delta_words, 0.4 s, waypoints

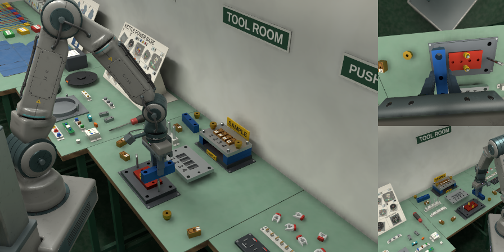R -100 829 1057, 0 100 0, -55 0 84, 23. Base. Camera 943, 0 53 85, 100 0 0

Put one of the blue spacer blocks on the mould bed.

R down 30 near 1 tipaway 0 close 23 B500500500
